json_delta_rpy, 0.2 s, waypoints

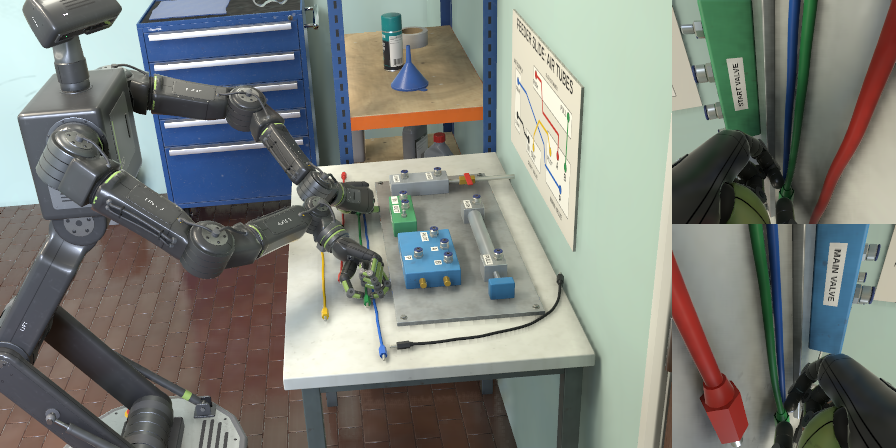R 596 -244 827, -4 -79 -61, 100 0 -6, 1, tips 17 37 105, 19 62 105, 6 45 63, -10 43 56, -22 41 51. L 600 180 827, -3 79 -61, -100 2 7, 1, tips 18 -36 105, 19 -61 105, 6 -45 63, -10 -43 56, -22 -42 51. Base. Camera 562 -1787 1802, -1 89 -46, 100 -3 -8

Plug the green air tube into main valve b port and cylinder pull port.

{"right": {"position": {"x": -2.2, "y": -5.7, "z": -4.5}, "rotation": {"roll": -0.4, "pitch": 0.4, "yaw": -0.5}, "grip": 0.00, "thumb": {"thumb_x": 0.5, "thumb_y": 3.2, "thumb_z": -1.1}, "index": {"index_x": -0.5, "index_y": -2.6, "index_z": 0.7}, "middle": {"middle_x": 0.0, "middle_y": 0.1, "middle_z": 0.3}, "ring": {"ring_x": -0.2, "ring_y": -0.5, "ring_z": 1.3}, "little": {"little_x": 0.7, "little_y": 0.0, "little_z": 1.1}}, "left": {"position": {"x": -2.2, "y": 3.7, "z": -3.2}, "rotation": {"roll": 0.4, "pitch": 0.4, "yaw": 0.3}, "grip": 0.00, "thumb": {"thumb_x": 0.9, "thumb_y": -4.3, "thumb_z": -1.9}, "index": {"index_x": 0.4, "index_y": 3.3, "index_z": -0.1}, "middle": {"middle_x": 0.0, "middle_y": 0.0, "middle_z": 0.5}, "ring": {"ring_x": 0.4, "ring_y": 0.7, "ring_z": 1.2}, "little": {"little_x": 0.6, "little_y": 0.4, "little_z": 1.3}}, "base": {"forward": 0.3, "left": 0.1, "turn_left": 0.0}}
